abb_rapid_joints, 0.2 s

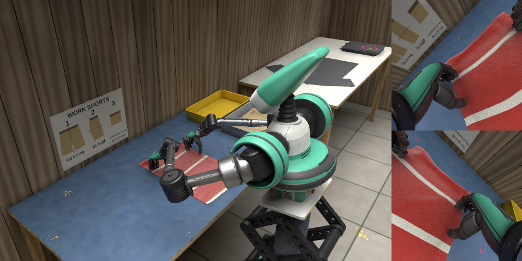R joints 55 32 -56 93 29 -72 47, 592 -102 25, 0 1 -100, 100 7 0, 62, tips 15 8 124, 21 85 125, 4 85 126, -12 86 122, -27 88 109. L joints 72 39 -78 90 42 -60 51, 609 126 28, 1 0 -100, -99 13 -1, 63, tips 15 -8 125, 21 -86 125, 4 -86 125, -13 -86 121, -27 -86 110. Torso joints 236. Base. Camera -410 1087 1035, 55 -67 -50, -78 -63 -3
T_ROB_R: MoveAbsJ [55.5,31.5,-56.5,93.0,29.2,-71.7,46.8], vmax, fine, tool0;
T_ROB_R: g_MoveTo 62.2;
T_ROB_R: Set_thumb [15.0,8.2,124.4];
T_ROB_R: Set_index [20.9,85.3,125.4];
T_ROB_R: Set_middle [4.2,85.5,125.5];
T_ROB_R: Set_ring [-12.4,86.1,121.8];
T_ROB_R: Set_little [-27.4,88.3,109.0];
T_ROB_L: MoveAbsJ [72.4,39.4,-77.6,90.5,42.1,-59.8,50.9], vmax, fine, tool0;
T_ROB_L: g_MoveTo 62.9;
T_ROB_L: Set_thumb [15.1,-7.8,124.6];
T_ROB_L: Set_index [20.9,-85.8,125.2];
T_ROB_L: Set_middle [4.2,-85.7,125.4];
T_ROB_L: Set_ring [-12.9,-85.8,121.2];
T_ROB_L: Set_little [-27.2,-86.3,110.0];
Set_torso [236.0];
Set_base [0.0,0.0,0.0];

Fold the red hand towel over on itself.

T_ROB_R: Set_thumb [15.2,7.4,124.3];
T_ROB_R: Set_index [20.9,85.9,125.5];
T_ROB_R: Set_middle [4.3,85.6,124.9];
T_ROB_R: Set_ring [-12.3,85.6,121.6];
T_ROB_R: Set_little [-27.3,87.8,109.3];
T_ROB_L: MoveAbsJ [73.5,39.5,-79.2,90.4,42.6,-59.2,51.5], vmax, fine, tool0;
T_ROB_L: g_MoveTo 63.2;
T_ROB_L: Set_thumb [15.3,-7.5,124.4];
T_ROB_L: Set_index [20.8,-85.6,125.0];
T_ROB_L: Set_middle [4.4,-85.9,125.0];
T_ROB_L: Set_ring [-12.8,-85.8,121.2];
T_ROB_L: Set_little [-27.8,-89.6,108.6];
Set_base [0.1,0.0,0.0];
